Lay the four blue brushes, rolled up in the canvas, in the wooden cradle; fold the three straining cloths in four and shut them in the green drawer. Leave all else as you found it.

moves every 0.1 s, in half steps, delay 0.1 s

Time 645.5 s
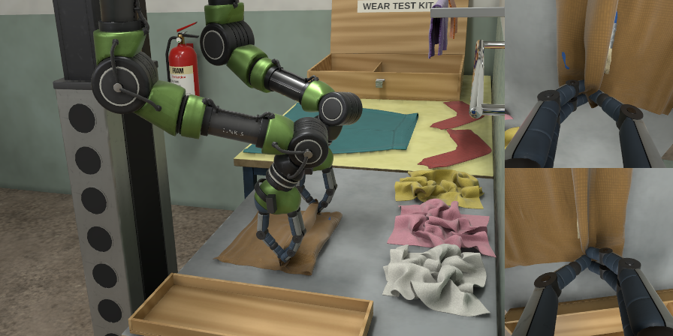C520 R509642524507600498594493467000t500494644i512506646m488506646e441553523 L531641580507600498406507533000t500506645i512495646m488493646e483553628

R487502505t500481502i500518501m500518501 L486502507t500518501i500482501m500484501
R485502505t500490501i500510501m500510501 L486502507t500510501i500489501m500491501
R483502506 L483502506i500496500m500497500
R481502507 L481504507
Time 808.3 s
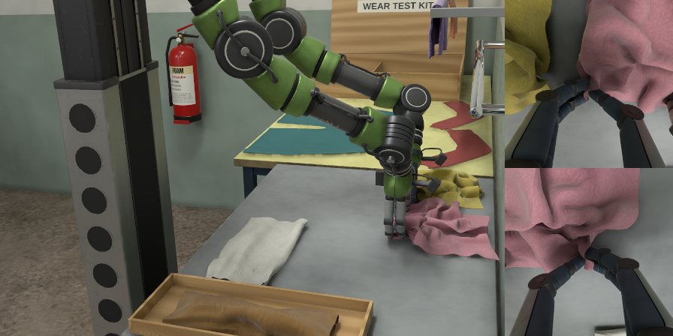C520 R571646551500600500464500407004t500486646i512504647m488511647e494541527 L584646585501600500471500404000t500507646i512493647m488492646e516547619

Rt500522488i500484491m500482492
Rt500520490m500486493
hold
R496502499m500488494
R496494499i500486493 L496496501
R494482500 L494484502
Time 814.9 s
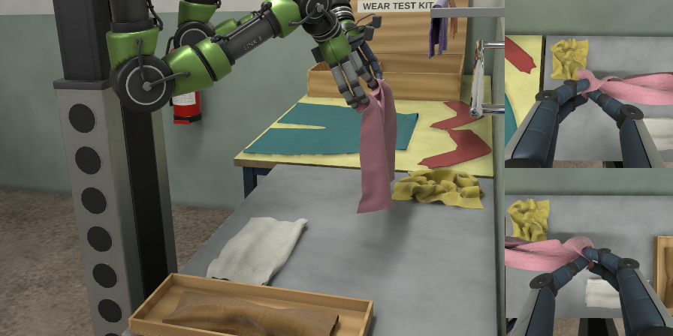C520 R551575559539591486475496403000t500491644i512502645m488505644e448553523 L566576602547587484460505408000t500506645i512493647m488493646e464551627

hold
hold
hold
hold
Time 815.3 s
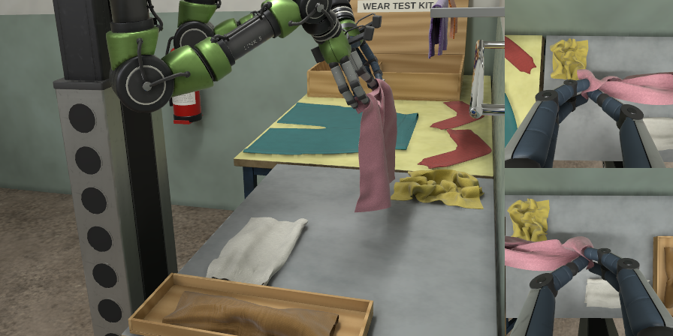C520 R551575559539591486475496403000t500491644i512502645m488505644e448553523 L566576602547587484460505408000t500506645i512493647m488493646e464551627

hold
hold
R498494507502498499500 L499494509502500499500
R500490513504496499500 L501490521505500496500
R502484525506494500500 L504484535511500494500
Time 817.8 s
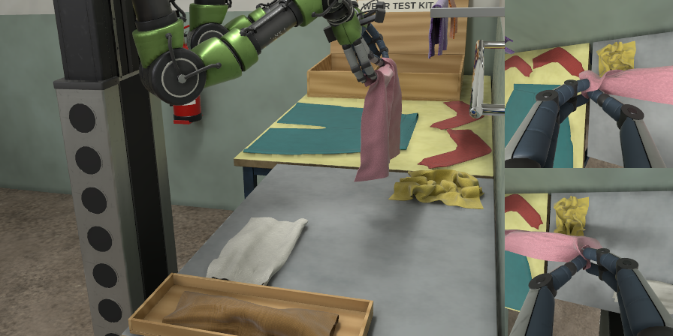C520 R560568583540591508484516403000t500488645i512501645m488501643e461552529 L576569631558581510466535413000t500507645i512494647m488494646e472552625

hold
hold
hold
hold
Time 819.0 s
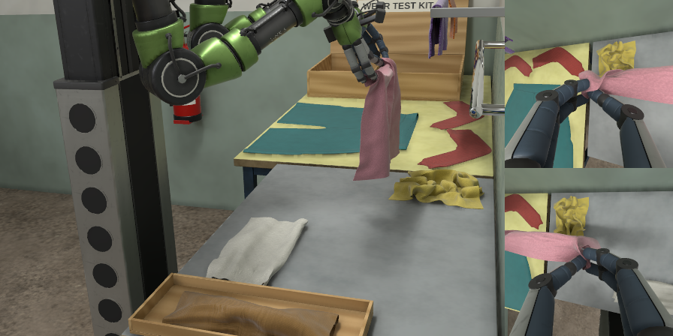C520 R560569583540591508484516402000t500488645i512501645m488501643e461552529 L576569631558581510466535413000t500507645i512494647m488494646e472552625

hold
hold
R494502494493496498500 L499500503506504498500
R493502498489490498500 L497500499508510499500
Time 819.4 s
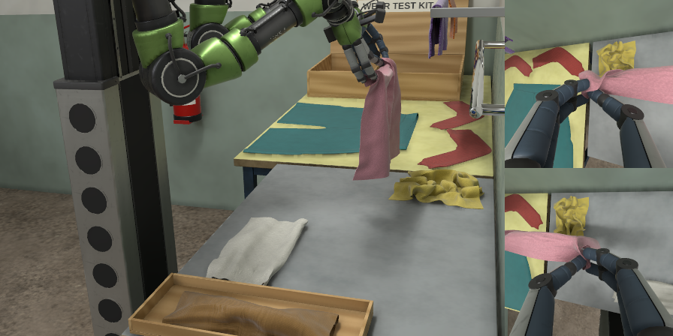C520 R560569583540591508484515402000t500488645i512501645m488501643e461552529 L576569631558581510466535413000t500507645i512494647m488494646e472552625

R490502501481480494500 L493500498514518497500
R489502504476474491500 L490500497516524497500
R489504504471470489500 L489500500518528496500
R488502502471470489500 L489500500517530494500
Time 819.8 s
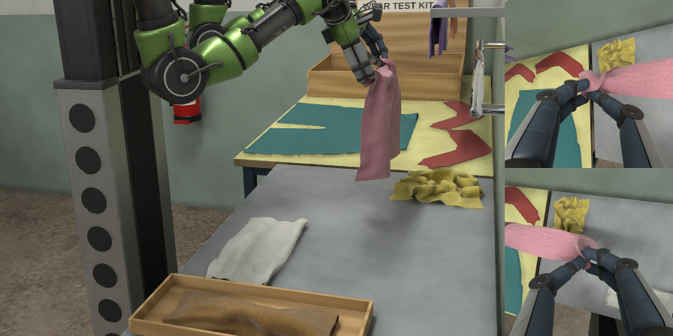C520 R559569584542591504495507400000t500489645i512501645m488501643e462552530 L575569631560580509458541419000t500507645i512494647m488494646e472552625

R488502502470470487500 L490500501516532492500
R487502500470470487500 L491502503516532490500
R485502501470468487500 L489502504516532490500
R485502501471468489500 L489502504518532490500
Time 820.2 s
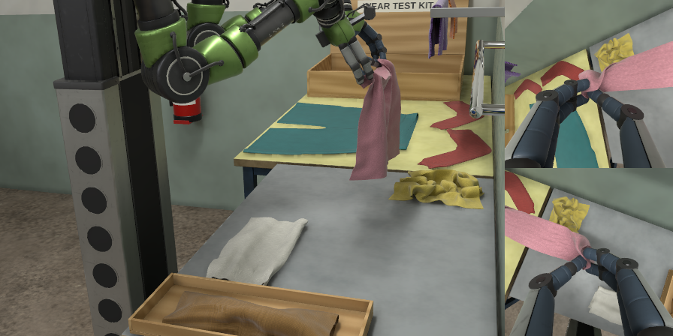C520 R558569585549587497511491401000t500489645i512501645m488501643e462552531 L574569631564577505446549431000t500507645i512494647m488494646e470552625

R485502499471468489500 L489500504518532490500
R487502498471468489500 L489500506518532490500
R487502498468468488500 L489500506516530492500
R486502496468468488500 L490502508516530492500
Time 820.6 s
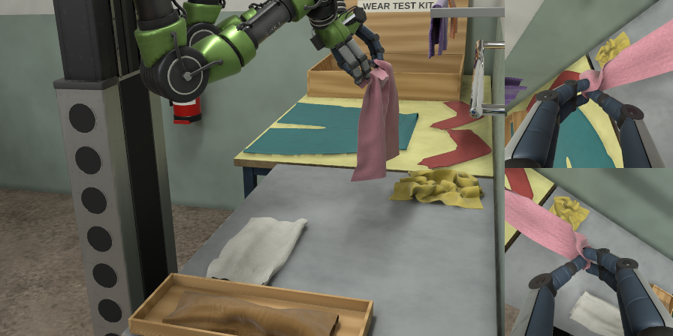C520 R556569586555583494526475407000t500489645i512501645m488501643e462552531 L572569631568573499438557446000t500507645i512494647m488494646e468552624

R484502497468470488500 L490502508516530492500
R484502497471470489500 L490502508516532490500
R483504495471472489500 L490500508516530490500
R485504495473474490500 L493500509516526490500
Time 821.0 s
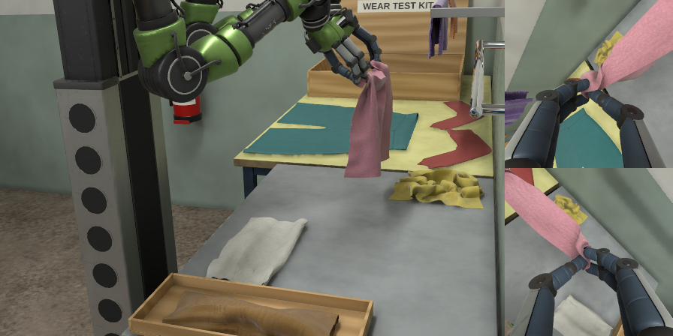C520 R555569587562578491539459417000t500488645i512501645m488501643e461552532 L571570631570571493433563461000t500507645i512494647m488494646e466551623

R487504494477478493500 L494498508513520494500
R489502493482484496500 L496498508511514494500
hold
R492502490 L500500506505504496500
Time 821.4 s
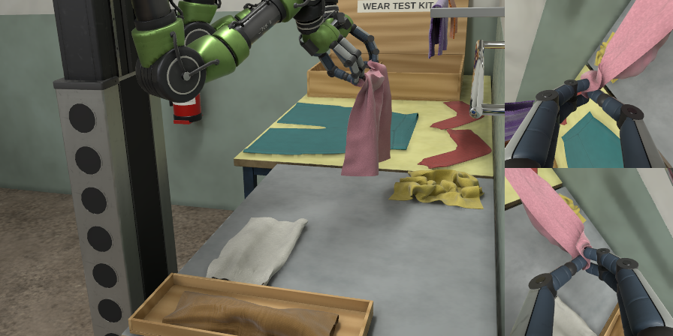C520 R554569587567574491546449427000t500489645i512501645m488501643e460552532 L570570632572569488431567473000t500507645i512494647m488494646e464551622

hold
hold
hold
hold
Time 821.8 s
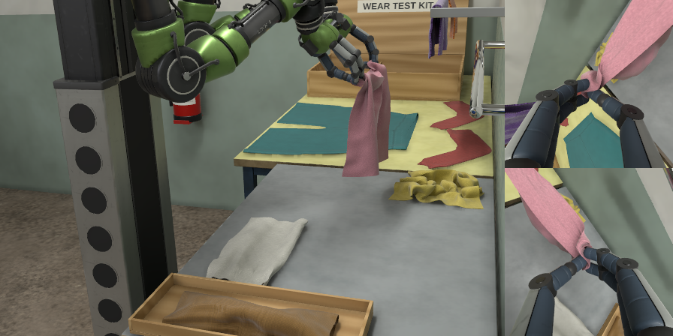C520 R554569587567573491546448428000t500489645i512501645m488501643e460552532 L570570632572568488431568475000t500507645i512494647m488494646e464551622

hold
hold
hold
hold
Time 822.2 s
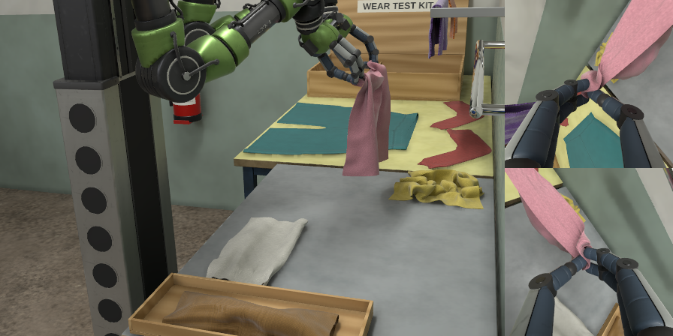C520 R554569587567573491546448428000t500489645i512501645m488501643e460552532 L570570632572568488431568475000t500507645i512494647m488494646e464551622

hold
hold
hold
hold
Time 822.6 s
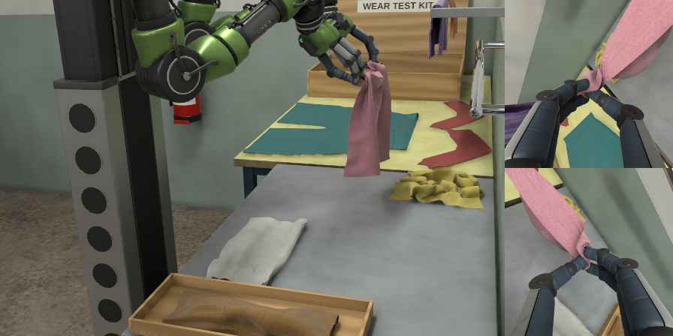C520 R554569587567573491546448428000t500489645i512501645m488501643e460552532 L570570632572568488431568475000t500507645i512494647m488494646e464551622

hold
hold
hold
hold
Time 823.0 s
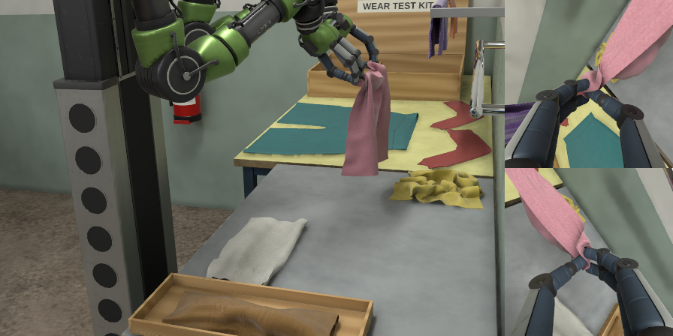C520 R554569587567573491546448428000t500489645i512501645m488501643e460552532 L570570632572568488431568475000t500507645i512494647m488494646e464551622

hold
hold
hold
hold
R492506496 L494498502
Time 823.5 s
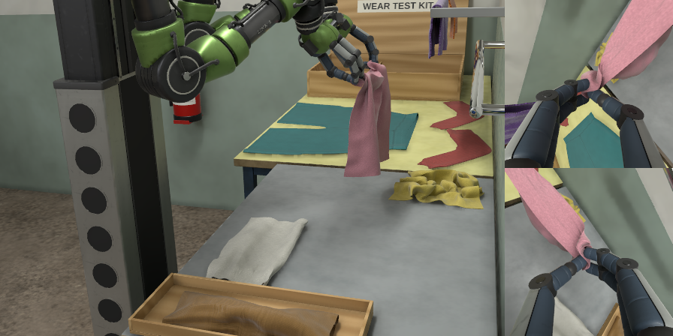C520 R554569587567573491546448428000t500489645i512501645m488501643e460552532 L570570632572568488431568475000t500507645i512494647m488494646e464551622

R490508501 L487498500
R489508504 L487498500
hold
hold
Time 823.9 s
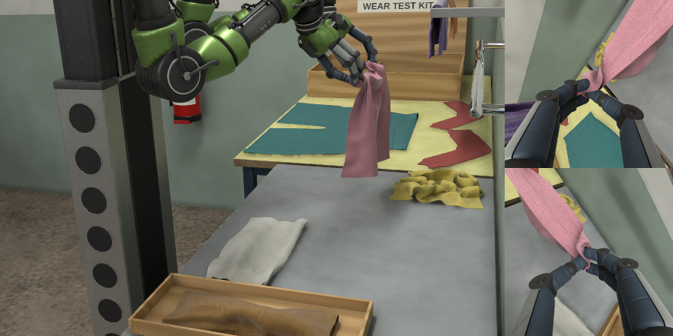C520 R553570588567574490546448428000t500489645i512501645m488501643e460552532 L568570631572568488431568475000t500506645i512494647m488494646e462551622

L498500501
hold
hold
hold
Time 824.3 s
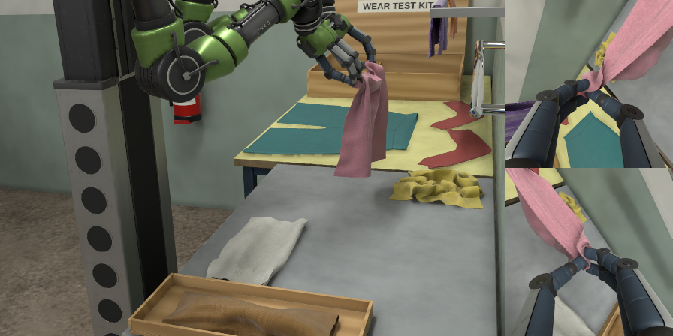C520 R553570588567574490547448428000t500489645i512501645m488501643e460552532 L568570631572568488432568475000t500506645i512494647m488494646e462550622

hold
R497500492 L499498498 B500500501
R497500491 L501498496 B500500503
R497500486497502499500 L503498490500502500500 B500500505
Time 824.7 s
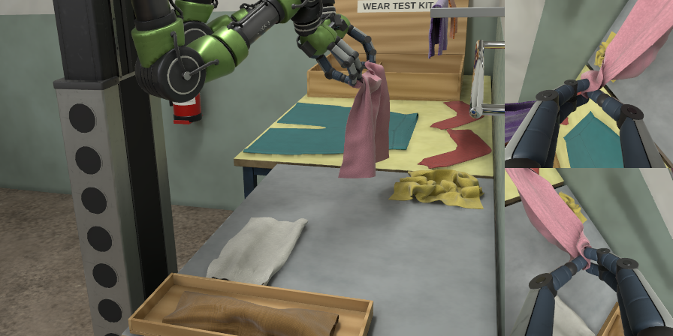C520 R553571588567574490547448428000t500489645i512501645m488501643e460552532 L568570631572568489432568475000t500506645i512494647m488494646e462550622

R496500482497504499500 L504500486500504500500 B500500507
R497500478498506501500 L506500481 B500500509
R497500473500506500500 L508500478502506499500 B500500512
R497500472500508500500 L510498473502506499500 B500500514
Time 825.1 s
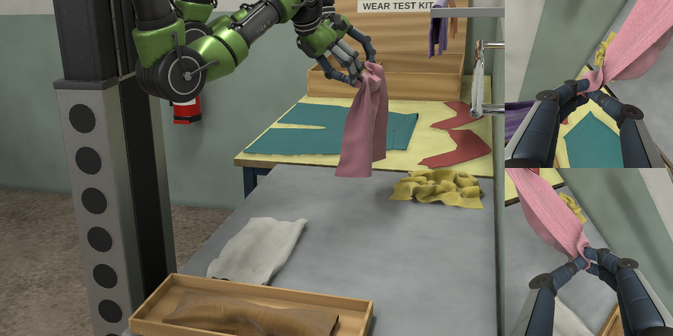C520 R553570589567573490547447429000t500489645i512501645m488501643e461552532 L568570632572568489431568474000t500506645i512494647m488494646e462551623

R498500467500508500500 L511498469502508499500 B500500516
R498500465498510501500 L514498464500508500500 B500500517
R499500461498510501500 L515498460499510498500 B500500519
R498500457498510501500 L517498458499510498500 B500500521
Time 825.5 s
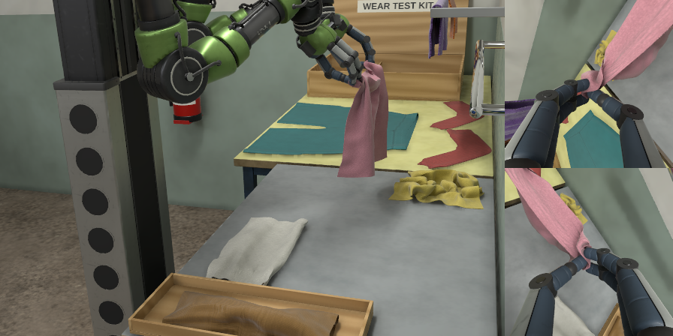C520 R553570589567574491547448429000t500489645i512501645m488501643e461552531 L568570632572569489431568474000t500506645i512494647m488494646e461551625

R498500455498512501500 L517498454499512498500 B500500522
R496500451498512500500 L519498450500512500500 B500500523
R499500451498514500500 L519498448500512500500 B500500524
R497500449498514500500 L519500447502512500500 B500500525
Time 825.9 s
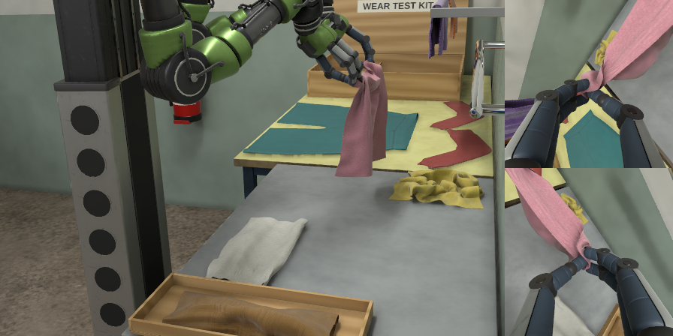C520 R553570590567574491548448429000t500489645i512501645m488501643e463552530 L568570633572568489432568474000t500506645i512494647m488494646e460551628

R498502447498514500500 L520500447502512500500 B500500525
R499500447498514500500 L521498446500512498500 B500500525
R498500448500514498500 L522498446500514498500 B500500526
R499500448500514500500 L520498445500514498500 B500500526
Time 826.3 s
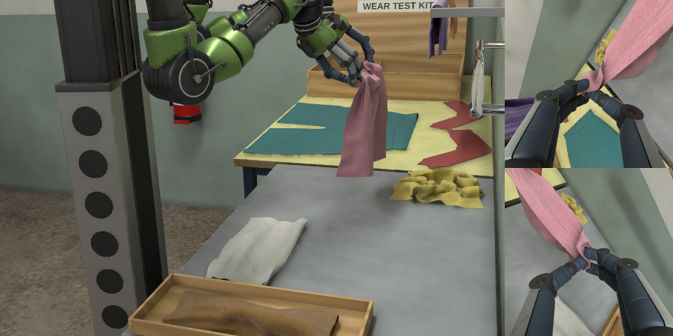C520 R553571590567574491548448429000t500489645i512501645m488501643e464553529 L567570633572569490432568474000t500506645i512494647m488494646e460552632

R498500448498514500500 L520500445500514500500 B500500525
R499500448498512500500 L519498448500512500500 B500500524
R498500450498512500500 L520498448500512500500 B500500523
R499500452498512500500 L519498451500512500500 B500500522
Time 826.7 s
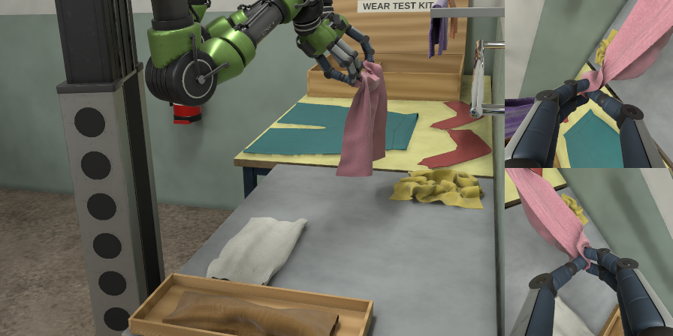C520 R553571590567574491548448429000t500489645i512501645m488501643e466553528 L567570633572568490432568474000t500506645i512494647m488494646e460553634

R498500454498512500500 L518498453500512500500 B500500521
R498500456498512500500 L516498455500510500500 B500500520
R499500458498510500500 L515500460500510500500 B500500519
R498500462498510500500 L514500464500508498500 B500500517
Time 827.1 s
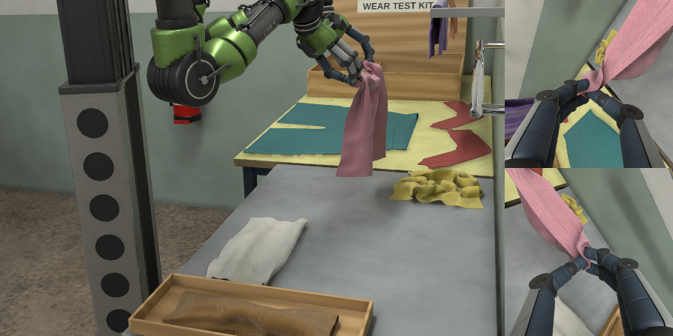C520 R553571590567574491548448429000t500489645i512501645m488501643e467553527 L567570633572569490432568474000t500506645i512494647m488494646e460553636

R498500466498508500500 L512500468500508498500 B500500515
R499500470498508500500 L511498472502506498500 B500500512
R499500474500506500500 L509498476502506500500 B500500510
R497500478500506500500 L507498480 B500500508
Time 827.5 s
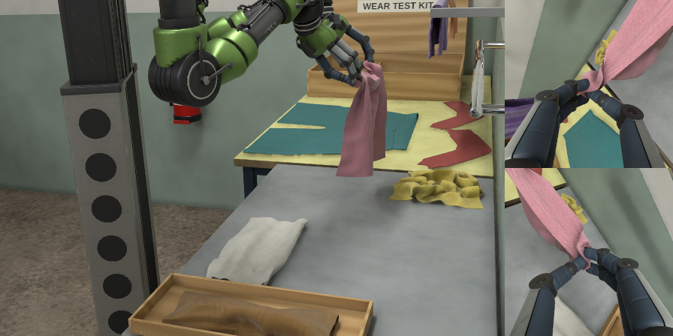C520 R553571590567574491548448429000t500489645i512501645m488501643e467553526 L567570633572568490432568474000t500506645i512494647m488494646e460553637

R497500482 L505500484500504500500 B500500507
R497500486 L504500490
R497500490498502500500 L502500494
hold
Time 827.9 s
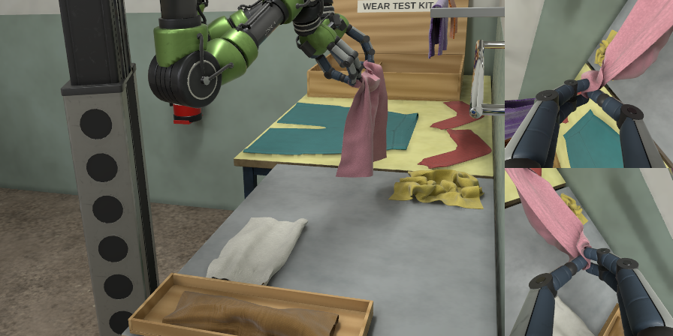C520 R553571589567574491547448429000t500489645i512501645m488501643e467553525 L567570633572568489432568474000t500506645i512494647m488494646e460553638

hold
hold
R498498500500500500500 L498498500
R496502500 L496502500
R490512503502500504500 L490512501500498504500
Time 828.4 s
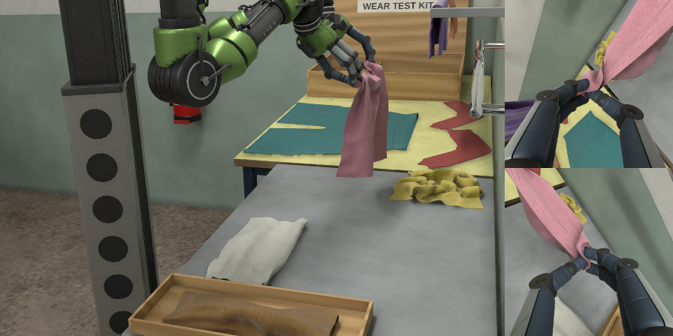C520 R553571589567573491547448429000t500489645i512501645m488501643e467553525 L568570632572568489432568474000t500506645i512494647m488494646e460553638

R482524505501502510500 L482526503499494510500
R469540510505504518500 L470542506501490518500
R459552512507506522500 L460556508501488522500
R451562515507508526500 L451562511501486524500
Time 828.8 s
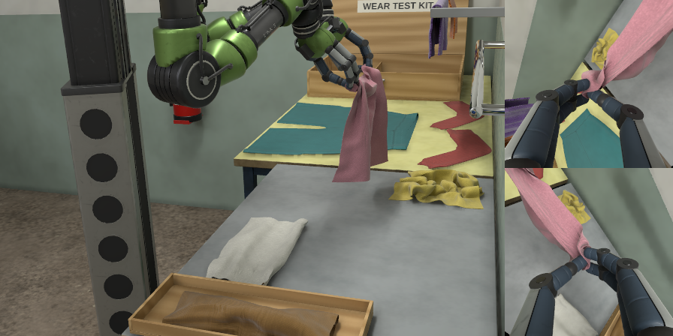C520 R551573590564576491549451428000t500489644i512502645m488501643e467553525 L566573633570571491429565472000t500506645i512494647m488494646e459553638

R447564515507510526500 L447566515501486524500
R445564517509510527500 L445564517501486524500
R445564517509510527500 L445564517501486524500
R445564517509510527500 L445564517501486524500
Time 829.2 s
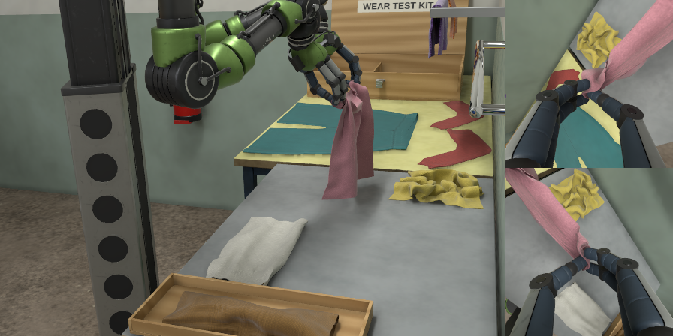C520 R543583593553585492551461424000t500489644i512502645m488501643e466553524 L558584635560580496424556467000t500506645i512494647m488494646e455553637

R445564517509510527500 L447564517503486524500
R447564517511510527500 L447564517503486524500
R447564517511508527500 L447564517503486524500
R447564515509508527500 L447564517501486524500
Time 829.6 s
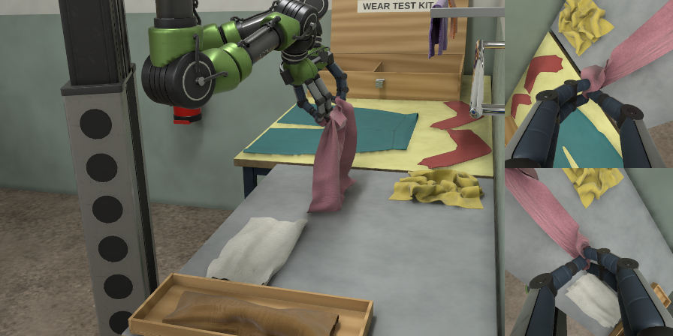C520 R535594596539592493552472419000t500490644i512502645m488502643e465553522 L549594638549587500420546461000t500506645i512494647m488494646e452552637

R447564515509510525500 L447564517501486522500
R447564515507510522500 L447564517499484522500
R447566515507510520500 L447564517499484522500
R447566517505510518500 L449564517499484520500
